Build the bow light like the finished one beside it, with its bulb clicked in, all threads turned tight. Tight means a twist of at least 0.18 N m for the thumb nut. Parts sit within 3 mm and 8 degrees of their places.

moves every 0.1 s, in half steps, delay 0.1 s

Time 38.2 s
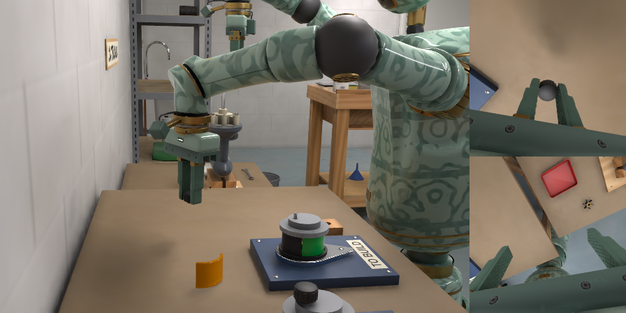C514 R500525584500600500513500599110e550482634 L482579475499600500432499573025e537507436

L608460436499440498500
L610460436499442498500
L608462436501444497500
L602468441501450497500
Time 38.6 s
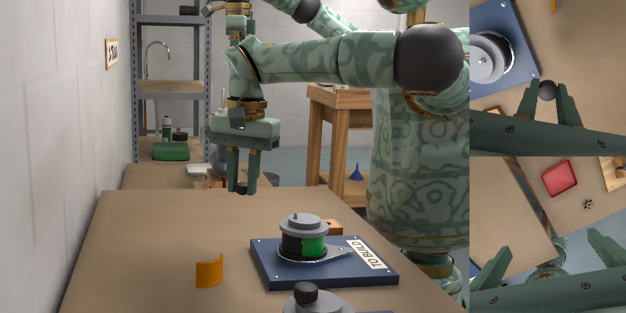C514 R500525584500600500513500599110e550482634 L505570462498600500407498537025e559510417

L595476446499458496500
L572490459499474496500
L547500473
L522502485
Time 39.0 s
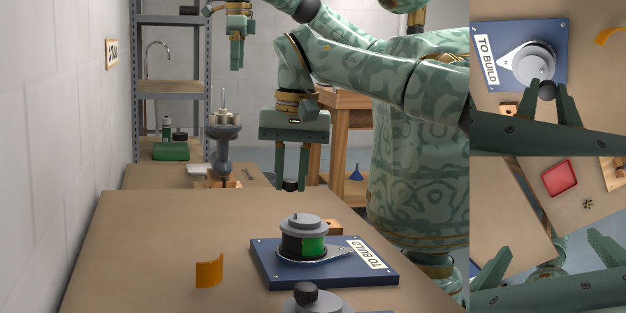C514 R501525584500600500513500599110e550482634 L523566452499600501401499512025e579524409

L507502495497498499500
L502500499
L502498499500500500500
hold
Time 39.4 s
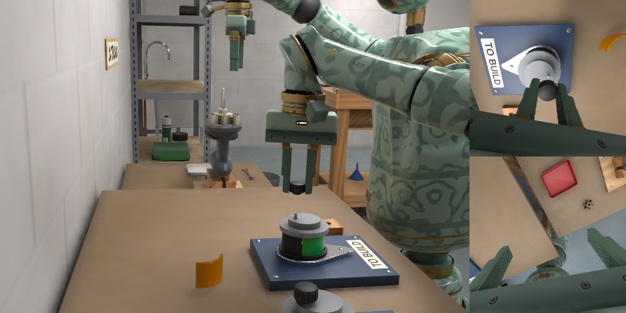C514 R500525584500600500513500599110e550482634 L525567451500600500401500512025e581527408

L500502500
L500516500
L501530502
L501534502
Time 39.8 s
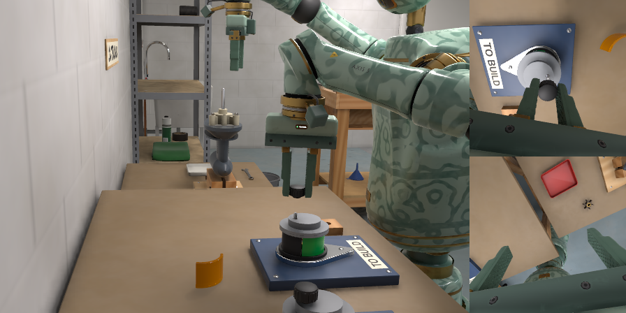C514 R500525584500600500513500599110e551482634 L525569450500600500401500512025e581527408

L500532500
L500526500e506500498
L502518499e503496497
L502510499
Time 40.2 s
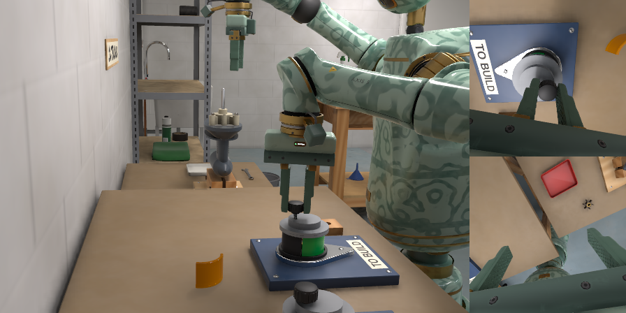C514 R500524584500600500513500599110e551481634 L524575451500600500401500512025e582528408

L501506502
hold
hold
L503500501500530500500
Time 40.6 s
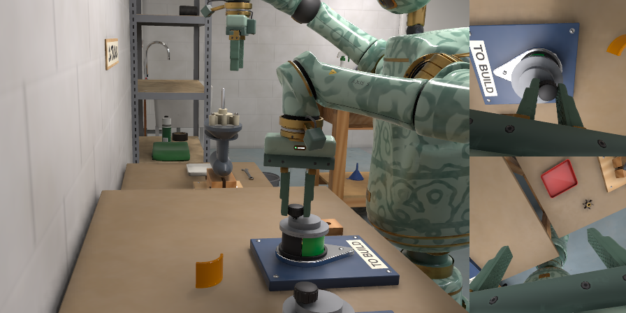C514 R500525584500600500513500599110e550482634 L524576450500600500401500512025e583528408

L502500499500562500500
L502500499500588500500
L502500499500606500500
L502500499500616500500
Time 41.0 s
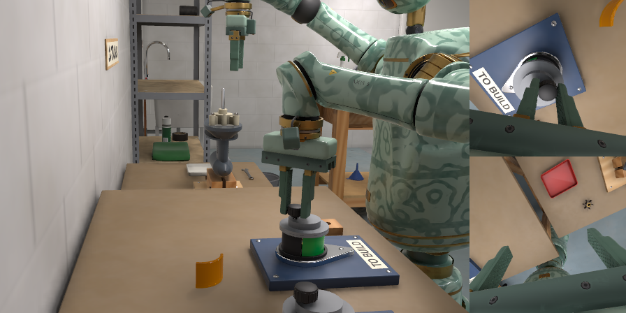C514 R500525584500600500513500599110e551482634 L524576450500600500419500559025e583528408

L502500499498618501500
L502500499498616501500
L502500499497616499500
L504500499497618499500
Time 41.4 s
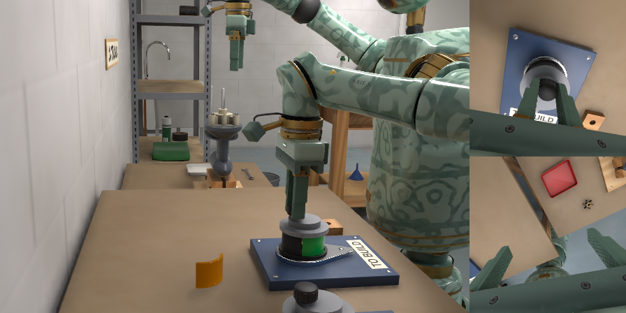C514 R500525584500600500513500599110e551482634 L524576451500600501494499600025e583528408

L503500497498618501500
L503500497498618501500e501504502
L503500497496616501500
L503500497496616501500
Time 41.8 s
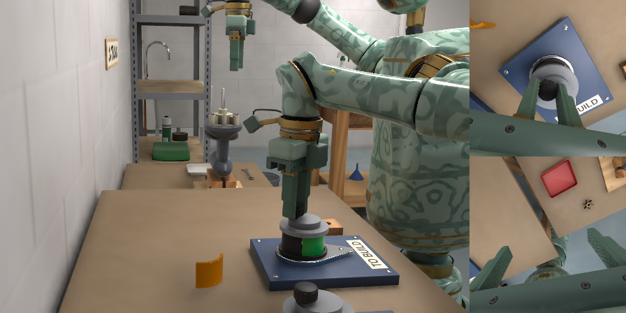C514 R500525584500600500513500599110e550482634 L524576451500600501573499568025e583528408

L502500495496618501500
L500500496496618501500
L500500496496616501500
L500500496498616501500
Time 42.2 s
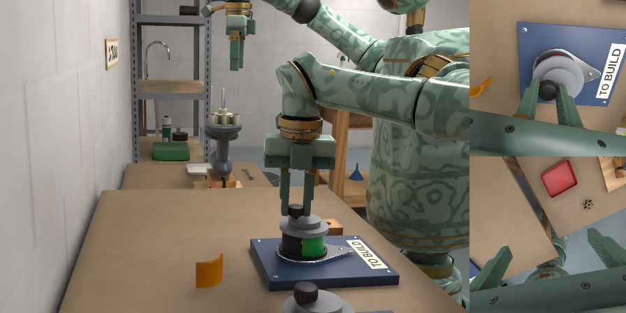C514 R500525584500600500513500599110e551482634 L524576451500600501599500487025e583527408

L500500496498618501500e503506501
L500500496497616503500
L500500496499616503500
L499500496498618501500
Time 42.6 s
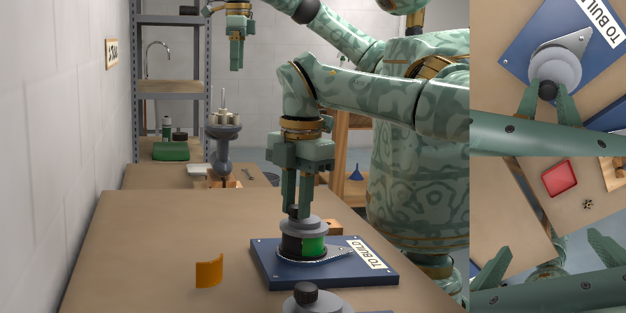C514 R500525584500600500513500599110e550482634 L525576451500600500553500415025e583528408

L499500496498618501500
L499500496498616501500
L499500496498616501500
L499500498498616501500
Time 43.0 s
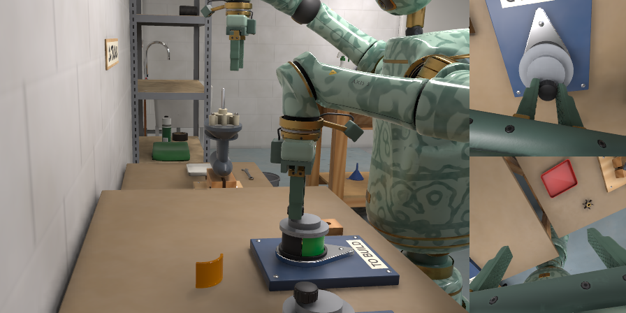C514 R500525584500600500513500599110e550482634 L525576450500600500468501405025e583528408

L499500498498612501500
L499500498499598503500
L499500498499576503500
Re498500501 L499500498498542501500e500508500
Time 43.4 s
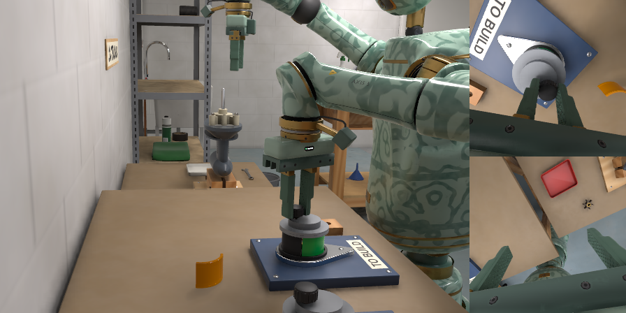C514 R500525584500600500513500599110e550482634 L525577450500600501411501455025e583527408

L500500500498514501500
hold
hold
L500500500499498503510
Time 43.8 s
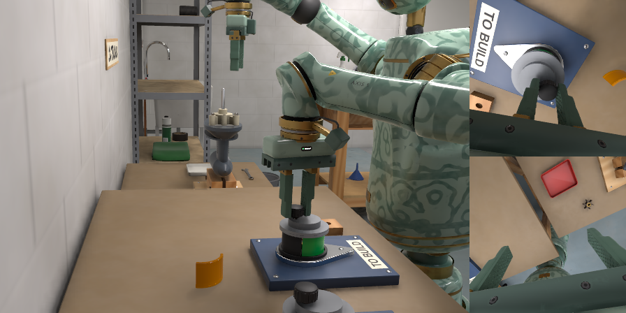C514 R500525584500600500513500599110e550482634 L525577450501600500406501466025e582528408

L500500500501494502508
L500500500500470500500
L500498500500442500500
L502498499500416500500
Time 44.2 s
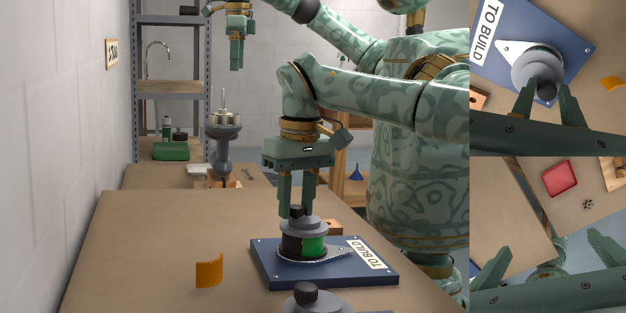C514 R500525584500600500513500599110e550482634 L524577450500600500412500452033e583528408

L502500499500396500500
L502500499500386500500
L501498502500384500500
L501498502501386502500
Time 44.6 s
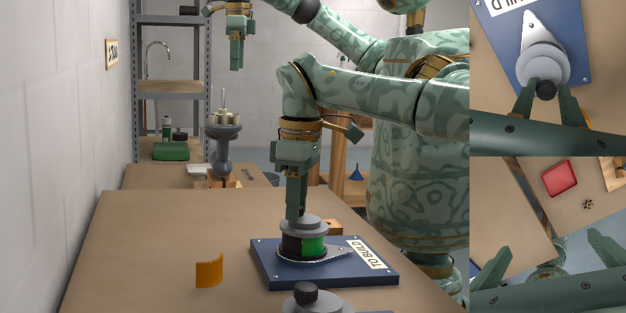C514 R500525584500600500513500599110e550482634 L524577450500600500472500404033e583528408

L500500500501384502500
L502500499502384499500
L502498499502384499500
Re498500501 L500498500500384500500e498504501
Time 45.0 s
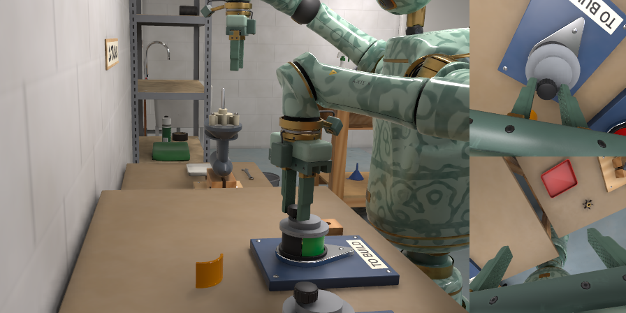C514 R500525584500600500513500599110e550482634 L524577450500600500556500417033e583527408

L501500502500386500500
L501498502500386500500
L503500501502386499500
L500498500500384500500
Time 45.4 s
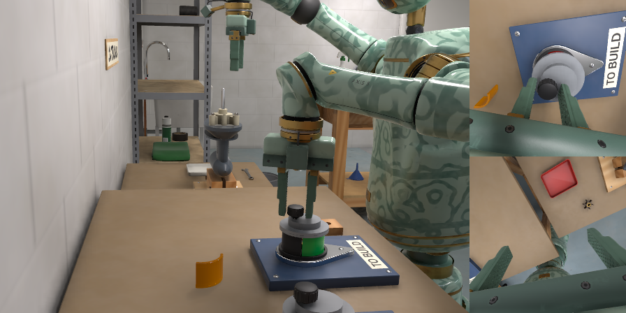C514 R500525584500600500513500599110e550482634 L524577450500600500599500489033e583527408

L500498500500386500500
L500500500501386502500
L502500499501386502500
L502498499502384499500
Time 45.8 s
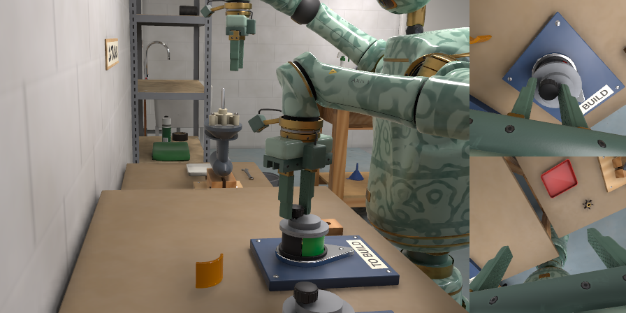C514 R500525584500600500513500599110e550482634 L524577450500600500572501569033e583527408

L500498500502384499500
L501500502502384499500e499504503
L501500502500386500500
L500498500500386500500
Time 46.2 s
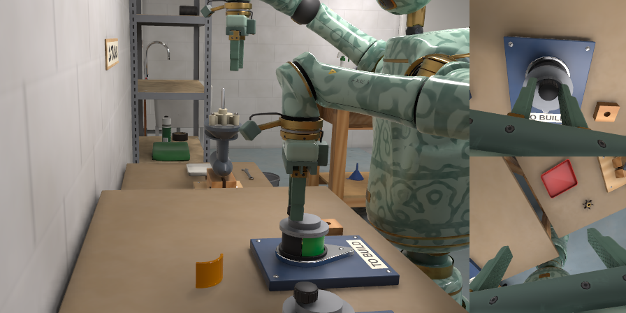C514 R500525584500600500513500599110e550482634 L524577450500600500493500600033e583527408

L502498499501386502500
L502498499501384502500
L502498499502388499500
L501500502502404499500
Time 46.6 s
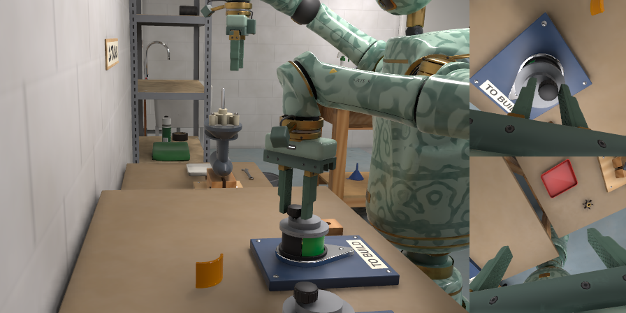C514 R501525584500600500513500599110e550482634 L524576450500600499419500559033e583526408

L501500502501428502483
L500498500501460502500
L502498499500486500500
hold
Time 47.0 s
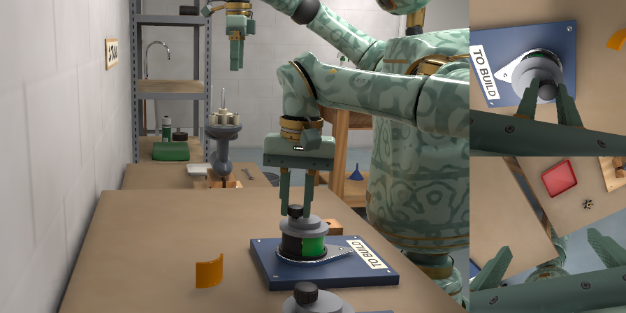C514 R500525584500600500513500599110e550482634 L524576450500600500402500518025e583526408

L500498500500506500500
L500498500500530500500
L500498500500558500500
L502498499500586500500
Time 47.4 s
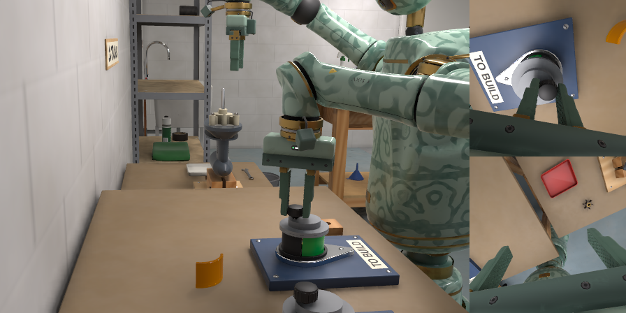C514 R500525584500600500513500599110e550482634 L524576450500600500406500533025e583526408

Re498500501 L502498499500604500500e500508500
L502498499498614501500
L502498499498616501500
L502498499497616499500
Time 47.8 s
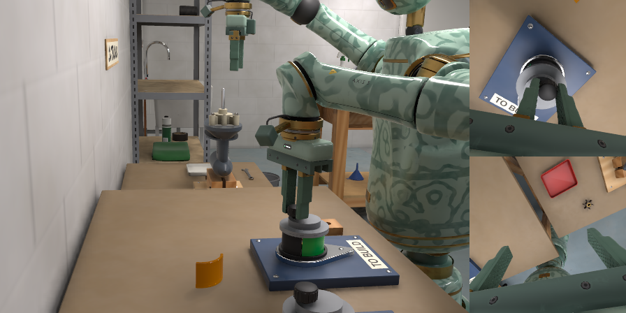C514 R500525584500600500513500599110e550482634 L524576450500600500457500590025e583527408

L502498499497614499500
L502498499498614501500
L501498497498614501500
L501498497498616501500
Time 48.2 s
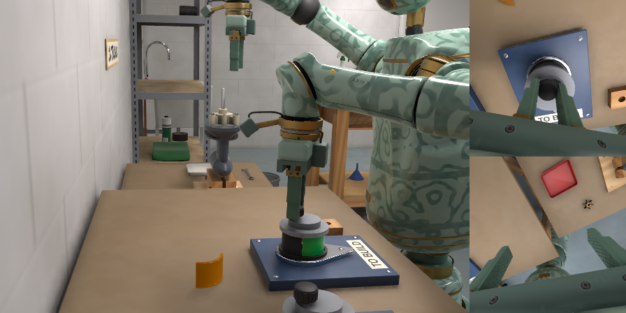C514 R500525584500600500513500599110e550482634 L524576451500600501541499591025e583527408

L501498497496614501500
Re498500501 L501498497496616501500e498508501
Re504492499 L501500497496616501500
L500498496498616501500
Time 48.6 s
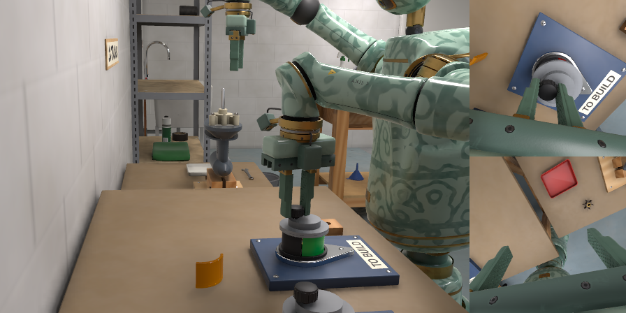C514 R500525584500600500513500599110e550483634 L524577451500600501596499527025e583527408

L500500496498614501500
L500500496496616501500
L500500496498614501500
L500500496498616501500
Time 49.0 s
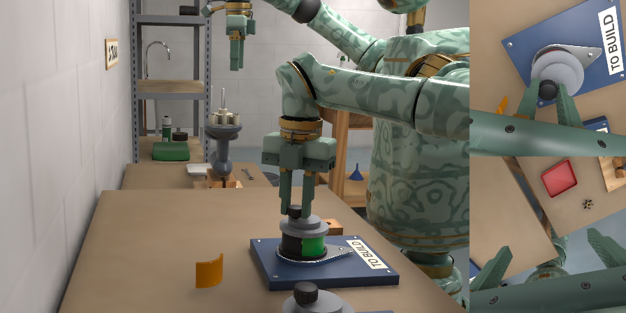C514 R500525584500600500513500599110e551481634 L525577451501600500583500444025e583527408

L499500496499616503500
L499500496499616503500e503506501
L499500496499614503500
L499500498498614501500
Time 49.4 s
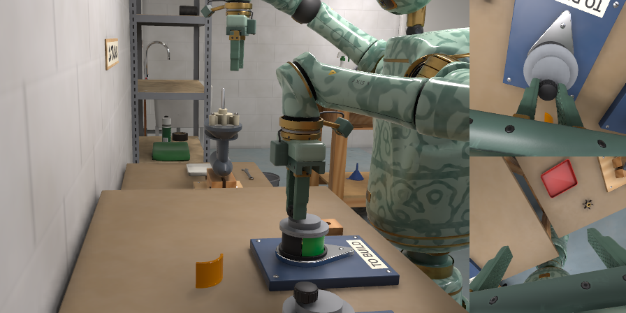C514 R501525584500600500513500599110e551482634 L525577451500600500510500400025e583527408

L499500498498614501500
L499500498498614501500
Re498500501 L499500498498612501500e502508499
L499500498498596501500
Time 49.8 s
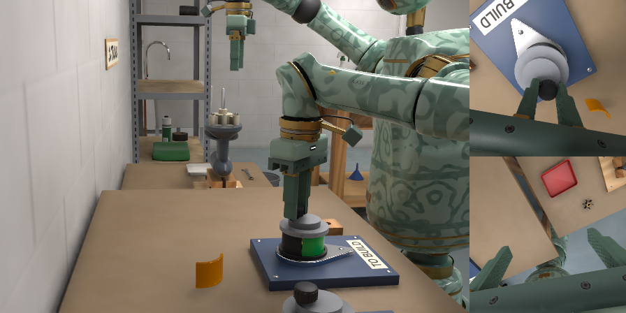C514 R500525584500600500513500599110e551482634 L525577450501600500431500428025e583527408

L499500498498574501500
L499500498498542501500
hold
hold
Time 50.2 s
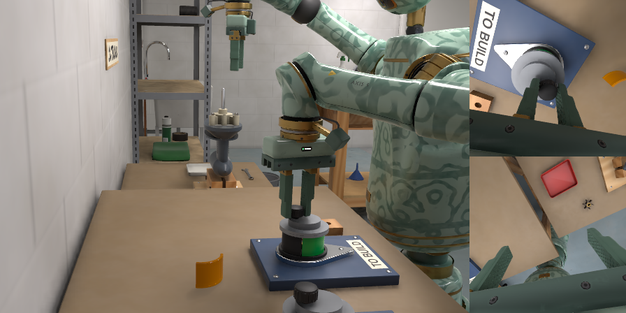C514 R500525584500600500513500599110e550482634 L525577450501600500406501466025e582528408

hold
L499498498501498502510
L499498498501492502508
L502500499500470500500
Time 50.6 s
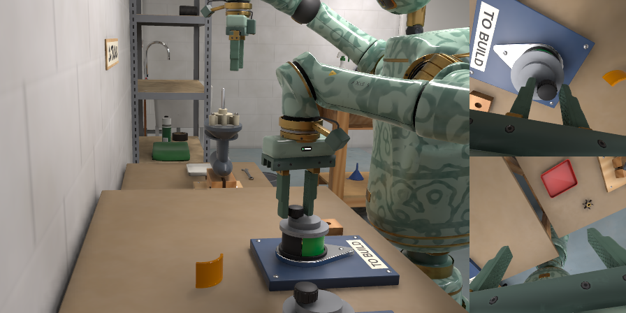C514 R500525584500600500513500599110e550482634 L524577450500600501406500465033e583528408

L503500501500444500500
L501500502500414500500
L501500502500394500500
L500498500500386500500
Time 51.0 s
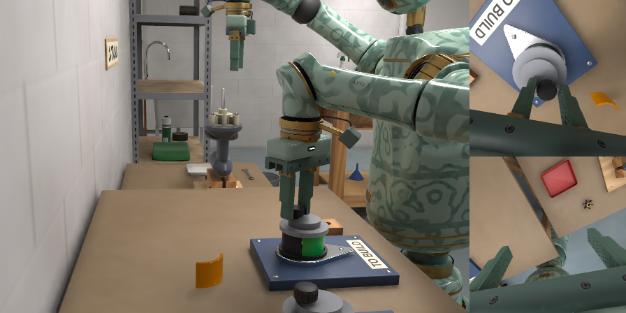C514 R500525584500600500513500599110e550482634 L524577450500600500435500424033e583528408

L502498499500386500500
L502500499500384500500
L501500502501384502500
L501498502501384502500e501504502
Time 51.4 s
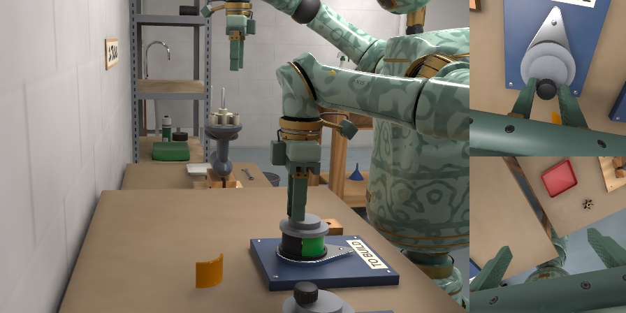C514 R500525584500600500513500599110e550482634 L524577450500600500516500401033e583527408

L502498499502386499500
L502500499502386499500
L500500500500384500500
L500498500500384500500
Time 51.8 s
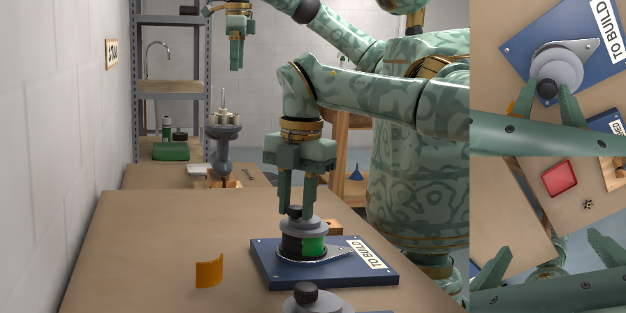C514 R500525584500600500513500599110e550482634 L524577450500600500586500449033e583527408

L500498500502386499500
L502500499502386499500
L503500501500386500500
L501500502500384500500
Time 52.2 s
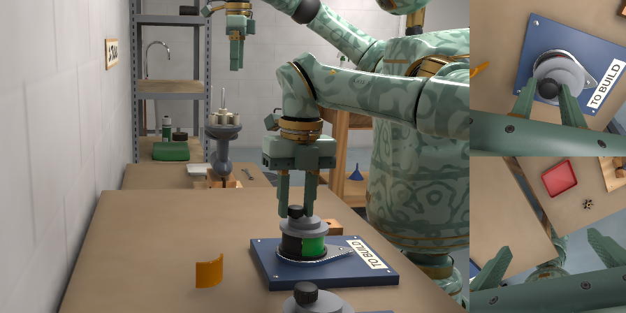C514 R500525584500600500513500599110e550482634 L524577450500600500595500532033e583527408

L501498502500384500500
Re498500501 L500498500500386500500e500506500
L500500500503386501500
L500498500503384501500
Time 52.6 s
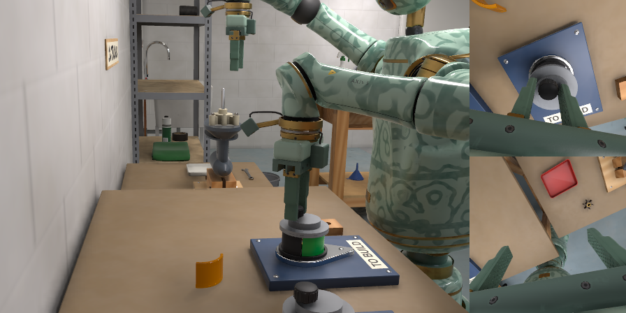C514 R500525584500600500513500599110e550482634 L524577450500600500536500593033e583527408

L502500499502384499500
L500500500500384500500
L503500501500386500500
L503498501502386499500
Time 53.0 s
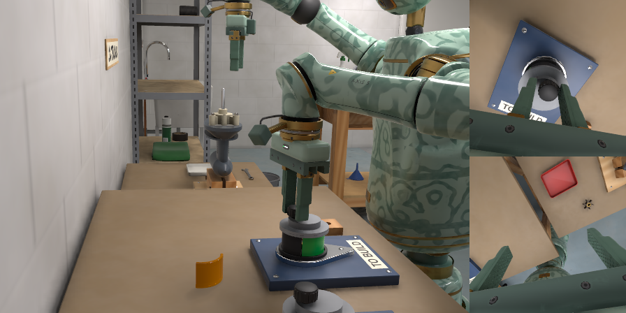C514 R500525584500600500513500599110e550482634 L524577450500600500451500587033e583527408

L500498500502390499500
L500498500500404500500
L501500502501426502483
L503500501501458502500
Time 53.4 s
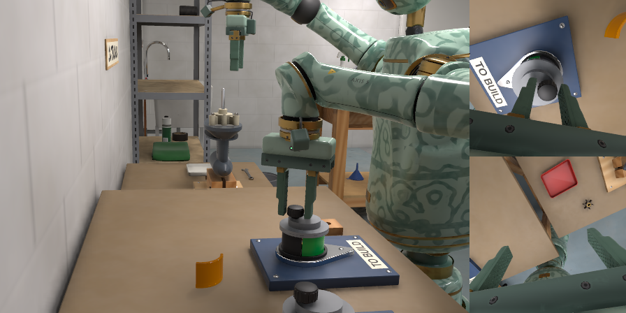C514 R500525584500600500513500599110e550482634 L524577450500600500404500529028e583526408

hold
hold
L500500500500506500500
L500500500500530500500
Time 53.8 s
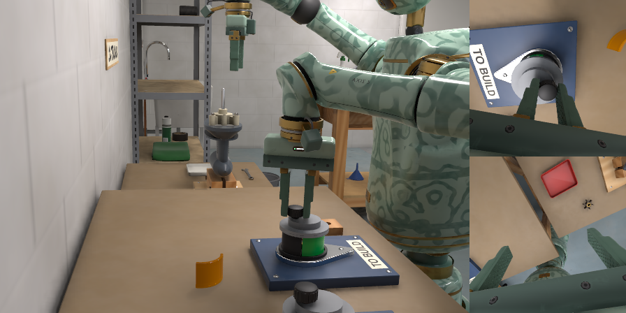C514 R500525584500600500513500599110e550482634 L524577450500600500402500518025e583526408

L500500500500558500500
L502500499500586500500
Re498500501 L502500499498606501500e500508500
L502500499498612501500
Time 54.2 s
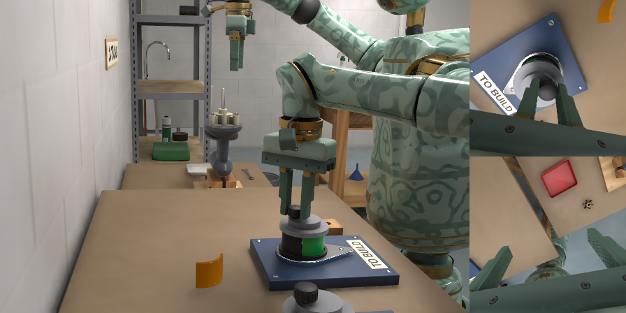C514 R500525584500600500513500599110e550482634 L524577450500600500422500563025e583526408

L502500499498616501500
L502500499498616501500
L502500499497616499500
L504500499497616499500
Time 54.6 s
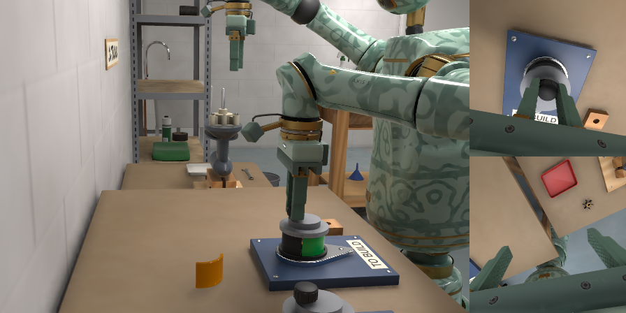C514 R500525584500600500513500599110e550482634 L524577451500600500498500600025e583527408

L503500497498616501500
L503500497498614501500
L503500497496614501500
Re500498500 L503500497496614501500e498508501
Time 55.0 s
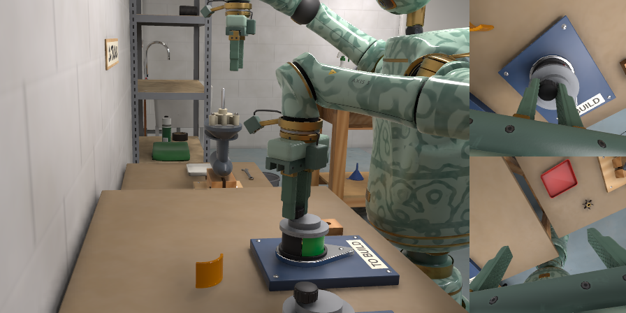C514 R500525584500600500513500599110e550482634 L524577451500600501576499565025e583527408

L501500497496614501500
L500500496498616501500
L500500496498616501500
L500500496496616501500
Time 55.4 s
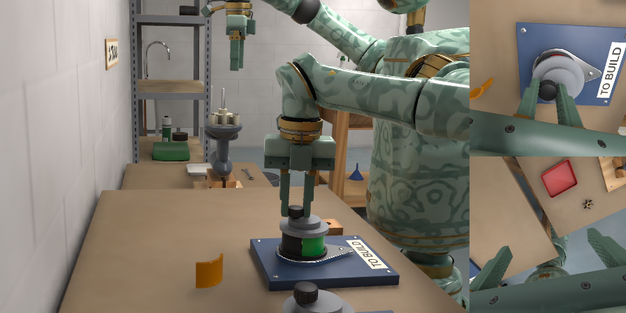C514 R501525584500600500513500599110e550482634 L525577451500600501599500484025e583527408

L500500496496616501500
L500500496498616501500
L499500496498614501500
L499500496498616501500e501506502
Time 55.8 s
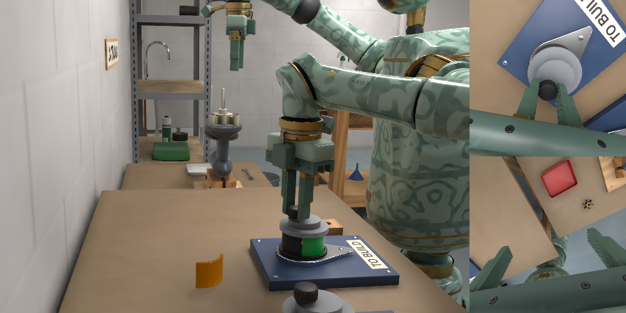C514 R501525584500600500513500599110e550482634 L525577451501600500551500414025e583527408

L499500496498614501500
L499500496499616503500
L499500496499616503500
L499500498498614501500
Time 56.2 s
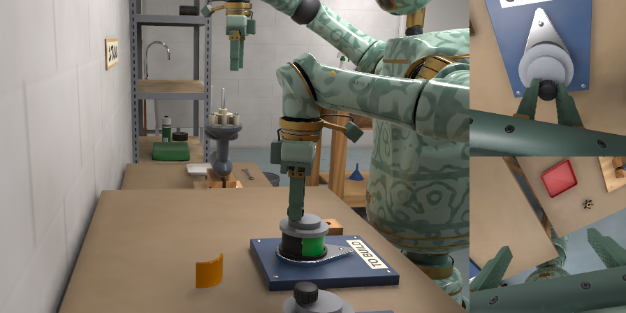C514 R501525584500600500513500599110e550482634 L525577450500600500467501406025e583528408

L499500498498610501500
L499500498498596501500
Re498500501 L499500498498574501500e500508500
L499500498498542501500
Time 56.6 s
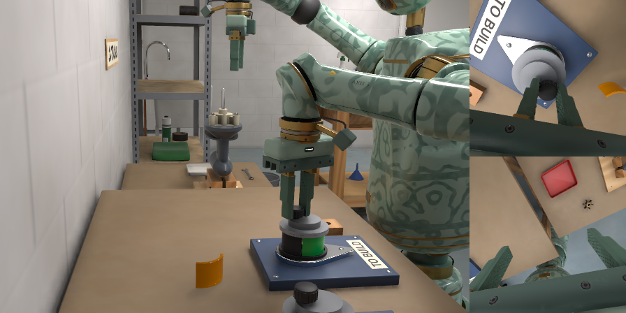C514 R500525584500600500513500599110e550482634 L525577450501600500411501454025e583527408

hold
hold
L500500500499498503510
L500500500499494503508
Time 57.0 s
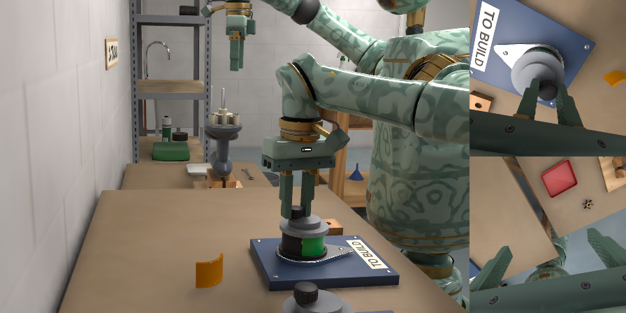C514 R500525584500600500513500599110e550482634 L525577450501600500406501465027e583528408

L500500500500470500500
L500498500500442500500
L502498499500414500500
L503498501500396500500
